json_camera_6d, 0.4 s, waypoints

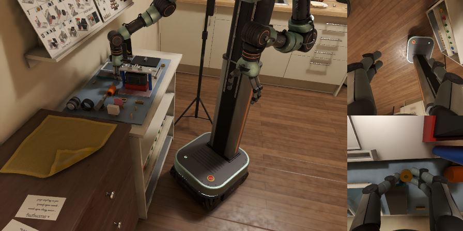R -315 -226 1447, -3 77 63, -19 62 -76, 19, tips 0 -18 145, 12 19 147, -12 18 146. L 267 -89 964, -2 77 63, -66 -49 57, 100, tips 0 60 146, 12 -58 147, -12 -58 147. Base. Camera 789, 2 -77 -63
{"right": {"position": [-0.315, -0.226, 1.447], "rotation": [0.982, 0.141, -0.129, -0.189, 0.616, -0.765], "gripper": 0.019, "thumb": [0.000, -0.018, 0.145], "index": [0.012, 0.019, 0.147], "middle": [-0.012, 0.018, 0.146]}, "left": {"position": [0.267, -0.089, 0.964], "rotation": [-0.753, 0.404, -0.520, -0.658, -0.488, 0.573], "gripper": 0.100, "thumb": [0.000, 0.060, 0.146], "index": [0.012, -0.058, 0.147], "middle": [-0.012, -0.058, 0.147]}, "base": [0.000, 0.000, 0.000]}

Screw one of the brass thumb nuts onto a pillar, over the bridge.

{"right": {"position": [-0.312, -0.247, 1.444], "rotation": [0.999, 0.048, -0.019, -0.046, 0.630, -0.775], "gripper": 0.004, "thumb": [0.000, -0.013, 0.143], "index": [0.012, 0.014, 0.145], "middle": [-0.012, 0.015, 0.145]}, "left": {"position": [0.267, -0.089, 0.964], "rotation": [-0.753, 0.404, -0.520, -0.658, -0.488, 0.573], "gripper": 0.100, "thumb": [0.000, 0.059, 0.145], "index": [0.012, -0.058, 0.147], "middle": [-0.012, -0.058, 0.147]}, "base": [0.000, 0.000, 0.000]}
